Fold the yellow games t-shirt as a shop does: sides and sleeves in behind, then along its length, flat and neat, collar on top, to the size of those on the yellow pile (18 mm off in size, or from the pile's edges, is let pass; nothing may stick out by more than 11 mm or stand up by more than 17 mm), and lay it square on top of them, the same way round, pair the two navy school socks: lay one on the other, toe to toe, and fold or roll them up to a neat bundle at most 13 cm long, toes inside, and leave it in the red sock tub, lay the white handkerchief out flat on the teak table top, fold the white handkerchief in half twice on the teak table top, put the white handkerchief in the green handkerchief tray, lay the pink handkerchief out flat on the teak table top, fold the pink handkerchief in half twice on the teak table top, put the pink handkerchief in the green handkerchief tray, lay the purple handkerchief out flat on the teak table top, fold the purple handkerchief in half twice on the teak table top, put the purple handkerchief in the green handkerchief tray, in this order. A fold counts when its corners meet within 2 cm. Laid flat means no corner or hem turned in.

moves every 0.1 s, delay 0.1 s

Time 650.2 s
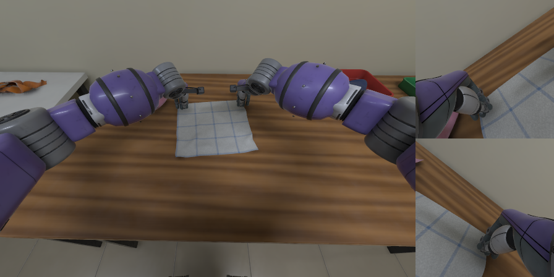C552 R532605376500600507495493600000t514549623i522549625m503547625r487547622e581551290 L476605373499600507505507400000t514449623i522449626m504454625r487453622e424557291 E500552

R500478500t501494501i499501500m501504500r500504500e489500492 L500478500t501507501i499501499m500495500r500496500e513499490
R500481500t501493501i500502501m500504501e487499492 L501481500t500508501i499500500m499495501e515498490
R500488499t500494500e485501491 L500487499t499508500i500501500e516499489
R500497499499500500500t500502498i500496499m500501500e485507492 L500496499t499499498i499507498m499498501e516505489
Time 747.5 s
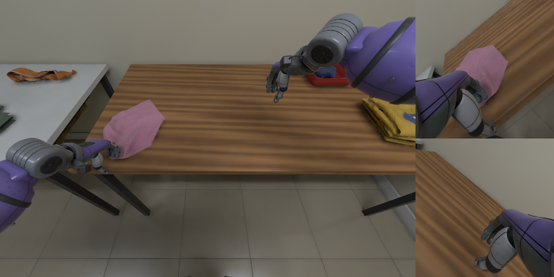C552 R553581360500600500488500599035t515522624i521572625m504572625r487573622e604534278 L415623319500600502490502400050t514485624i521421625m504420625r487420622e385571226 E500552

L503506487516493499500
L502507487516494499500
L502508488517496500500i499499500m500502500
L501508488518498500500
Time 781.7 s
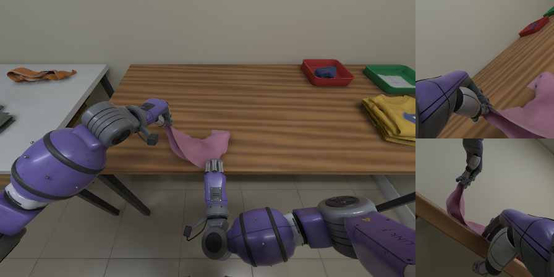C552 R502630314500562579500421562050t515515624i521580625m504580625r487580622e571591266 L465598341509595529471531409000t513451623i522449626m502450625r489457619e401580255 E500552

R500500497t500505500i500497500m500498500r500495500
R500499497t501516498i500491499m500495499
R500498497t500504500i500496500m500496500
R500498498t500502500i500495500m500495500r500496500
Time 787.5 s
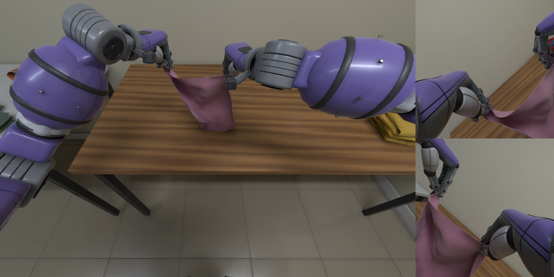C552 R514565363487588546474452584000t513545623i520551625m504553626r488548620e595536286 L469560367512591539472540413000t513451623i522449626m502450625r489457619e412566281 E500552

R503482514497498499500t507532482i499480490m501488493r500498499 L501489507501500499500
R503484513497498500500m502487493 L501490506
R503486512498498500500t506533481i497479490 L501491506501500500500
R503488510498498500500t507534480i498478489 L501493505
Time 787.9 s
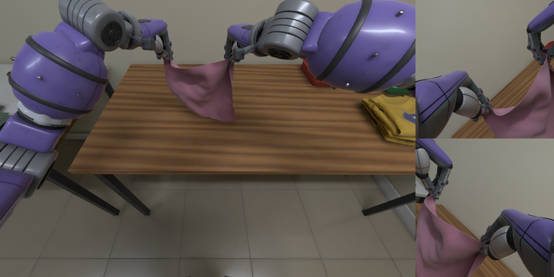C552 R516557369486590541471456585000t513545623i521551625m504553626r488546619e594530288 L469556370513591540472542413000t513451623i522449626m502450625r489457619e414564284 E500552

R502492507t506535479m499486492 L500495503501500500500
Rt506536478i497478488r500499500 L500498501
R500500500t507537478m499485492
Rt508538477i497476487
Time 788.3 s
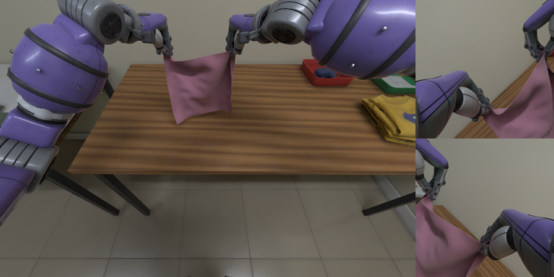C552 R516554372485591539469458585000t513545623i521551625m503553626r488545619e593528288 L469553371513591541472542414000t513451623i522449626m502450625r489457619e415562285 E500552

Rt508538476r501499500
Rt506539475i496476487r501498500
R500500500t507540473i496476486m496483490
hold
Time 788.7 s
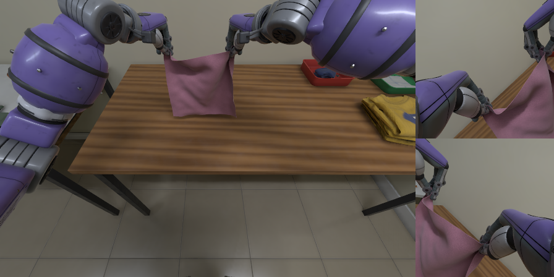C552 R516554371485591539469458585000t515545624i522550625m509554627r489544619e593528288 L470553371513590541472543414000t513451623i522449626m502450625r489457619e415562285 E500552

hold
Rt509539474
Rt510538475
hold
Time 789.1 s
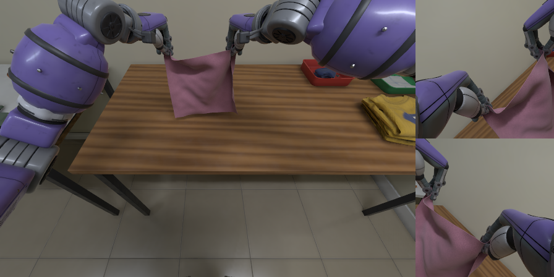C552 R516554371485591539469458585000t511548622i521548624m501555627r489543619e593528288 L470553371513590541472543414000t513451623i522449626m502450625r489457619e415562285 E500552

hold
hold
hold
hold
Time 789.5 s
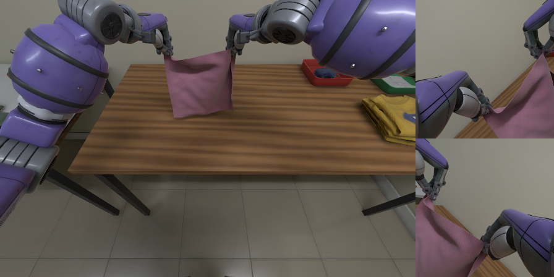C552 R516554371485591539469458585000t511549622i521548624m501556627r489543619e593528288 L470553371513590541472543414000t513451623i522449626m502450625r489457619e415562285 E500552

hold
hold
hold
hold
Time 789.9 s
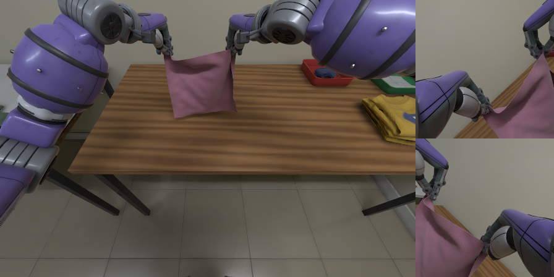C552 R516554371485591539469458585000t511549622i521548624m501556627r489543619e593528288 L470553371513590541472543414000t513451623i522449626m502450625r489457619e415562285 E500552

hold
hold
hold
hold
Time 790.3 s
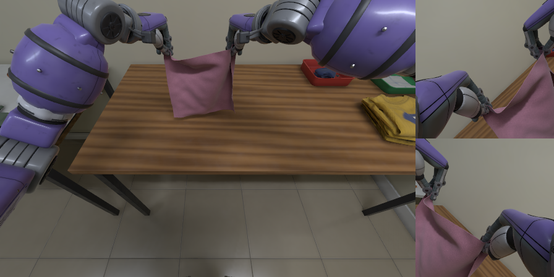C552 R516554371485591539469458585000t511549622i521548624m501556627r489543619e593528288 L470553371513590541472543414000t513451623i522449626m502450625r489457619e415562285 E500552

hold
hold
hold
hold
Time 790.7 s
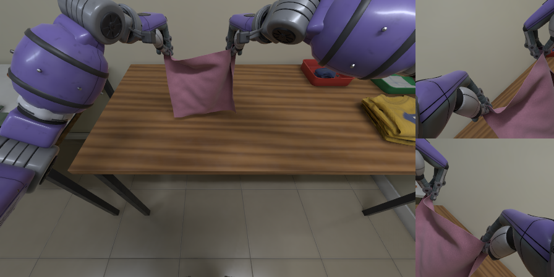C552 R516554371485591539469458585000t511549622i521548624m501556627r489543619e593528288 L470553371513590541472543414000t513451623i522449626m502450625r489457619e415562285 E500552

hold
hold
hold
hold
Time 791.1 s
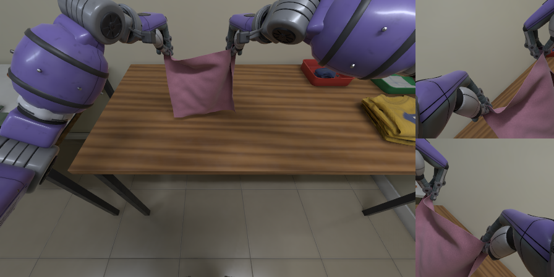C552 R516554371485591539469458585000t511549622i521548624m501556627r489543619e593528288 L470553371513590541472543414000t513451623i522449626m502450625r489457619e415562285 E500552

hold
R501500490499500499500 L500500490498501500500
R501500479498500499500 L500500479497501499500
R501499473497500499500e512495491 L500500473497501499500
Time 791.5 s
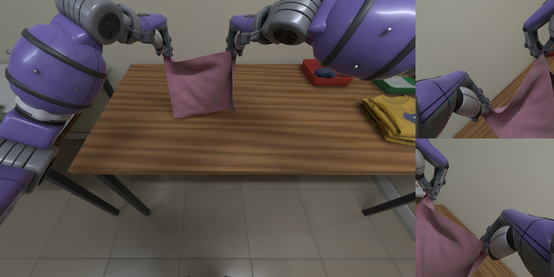C552 R517554369486591538469459586000t511549622i521548624m501556627r489543619e593528288 L470554368513591539472541413000t513451623i522449626m502450625r489457619e414562284 E500552

R501500473496500500500e510494492 L500500473497501499500
R501500473496501500500 L500501474496501499500
R502501474496501499500 L500501474495500499500e490498493
R502501473496500499500 L500501474495501500500
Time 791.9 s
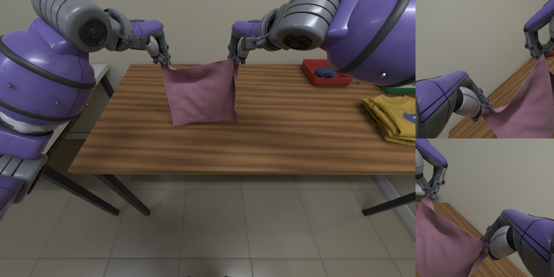C552 R517554357487593534470463588000t510549622i521548624m501556627r489543619e598526284 L470554357515593535472538412000t513451623i522449626m502450625r489457619e410564281 E500552

R502501474496500499500 L500501474495501500500
R501501474496500499500 L500501475495501499500
R501500475496500499500 L500501475495501499500
R501501476496500499500 L500502476495501499500
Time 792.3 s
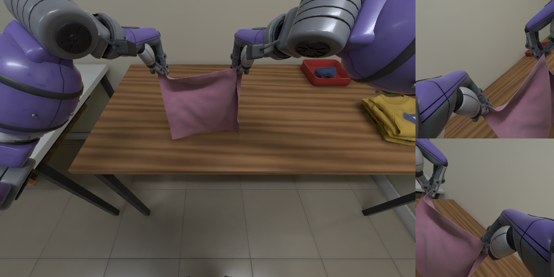C552 R518555345488595529469468590000t510549622i521548624m501556627r489543619e601525281 L470554345516595528471532410000t513451623i522449626m501450626r489457619e406564278 E500552

R502502477495500499500 L500502477495501499500
R501502478495501499500e504494496 L500502479494501499500
R501502479495501499500 L499502480494501499500
R501503481495500499500 L499503481494501499500
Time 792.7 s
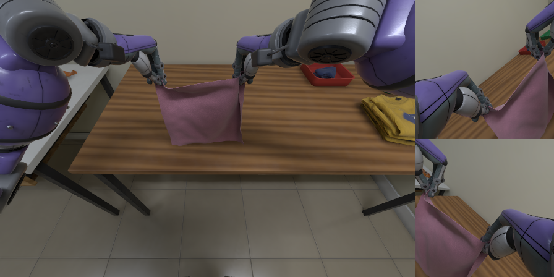C552 R518555335489597523470475592000t510549622i521548624m501556627r489543619e603524279 L470555335518596521470525408000t513451623i522449626m501450626r489457619e404564276 E500552

R502503484495500499500 L500505483494501499500
R502507485495501499500 L500509485494500499500m504513492
R502513485494502499500 L499513486494499499500
R501518487494502499500 L499517488494498500500
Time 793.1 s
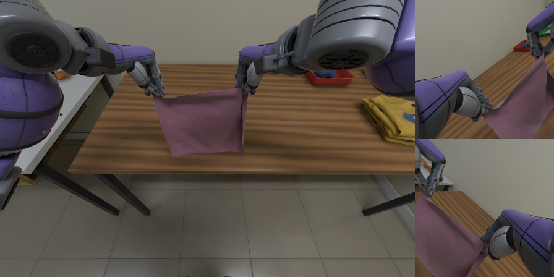C552 R519558328491598516470482594000t510549622i521548624m501556627r489543619e604523278 L470558328520597513470518406000t513451623i522449626m502450626r489457619e402565273 E500552

R501521490494502499500t511536476 L500521490494498500500
R500522496494501499500 L500522495494499500500
R500520503495501499500e496505504 L499520502494499501500
R500520511495502498500e493503507 L499520511494499502500
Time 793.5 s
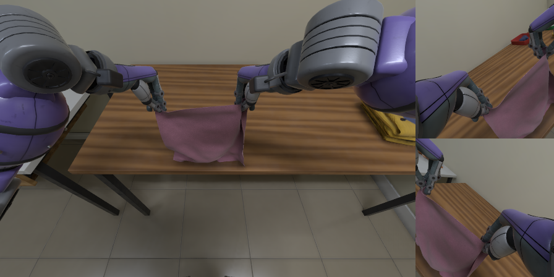C552 R520567324492599508472490596000t510549622i521548624m501556627r489543619e604526278 L469567324520598504473510404000t513451623i522449626m502450626r489457619e401568270 E500552

R500519519494502498500 L500519519494499502500
R499519525494501498500 L499519526494499501500
R499519528495501499500 L498519529495498501500
R499520529495501499500 L498519529495498502500
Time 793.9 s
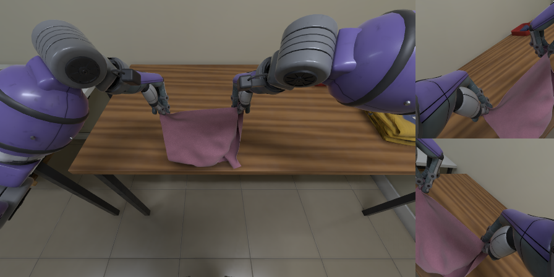C552 R519575332495600500474499597000t510549622i522548624m501556627r489543619e600528282 L469575332517598496474500403000t513451623i522449626m502450626r489457619e404570272 E500552

R500520529495502499500 L499520529495499502500
R500521528495502498500 L499521527495499501500
R500522527495501498500e484505512 L499522526496498501500
R500523526496501499500e484506511 L498522526496498501500
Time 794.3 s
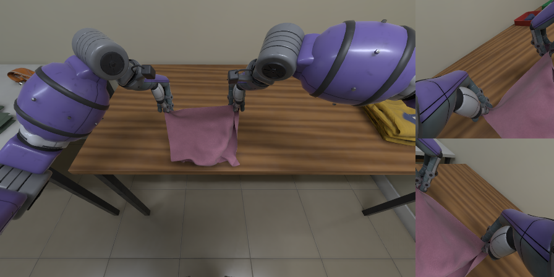C552 R519584344497600491476508597000t510550621i521548624m501556627r489543619e594532287 L468584344516598488476492403000t513451623i522449626m502450626r489457619e410570276 E500552

R500523527496501499500e482509511 L498524527496499501500
R500524527496501499500e480510511 L499523527496499501500
R500523526496501499500e479509511 L499524526496499502500
R500523525496502499500 L498523525496499502500
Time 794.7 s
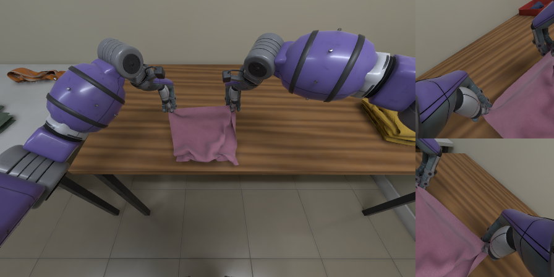C552 R519594355499599484477515596000t510550621i521548624m501556627r489543619e586535292 L468594355514597481478484404000t513451623i522449626m502450626r489457619e416569281 E500552

R500523524496502499500 L498523523496499501500
R500520521497501499500 L499520521497498501500
R500520519498501499500 L499520520
R500518519 L499518519499499501500
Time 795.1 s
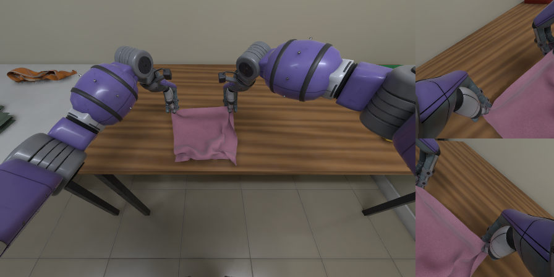C552 R519603365500597478480522595000t510550621i521548624m501556627r489543619e576540297 L468604364513596475480478405000t513451623i522449626m502450626r489457619e424567287 E500552

R500518518500501500500 L498518517
R500516516499501500500 L498516516500499500500
R500517515 L499517515499498500500
R501515514500501499500 L499515514
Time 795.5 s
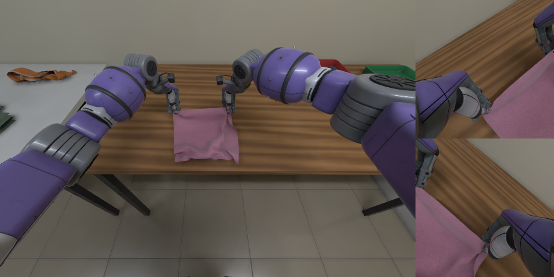C552 R518611372499597476481524595000t510550621i521548624m501556627r489543619e566544299 L467611372513596474481476405000t513451623i522449626m502450626r489457619e431565290 E500552

R500515514500501499500 L499514514500499501500
R500514513499501500500 L499513513500499501500
R500513511499501500500 L499513511
R500511509 L499511509500499500500
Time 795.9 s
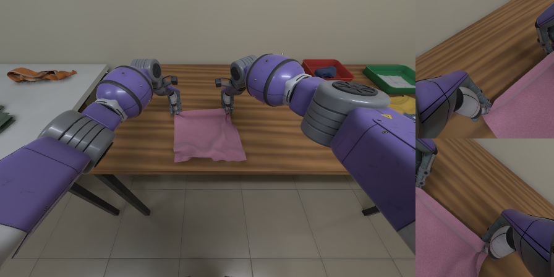C552 R518617377499597474482526595000t510550621i521548624m501556627r489543619e555548300 L467617377513595472482475405000t513451623i522449626m502450626r489457619e439561295 E500552

R500508509500501499500 L499509508
R500507506e453499497 L500507506499500501500
R500505501e470499497
L500501501
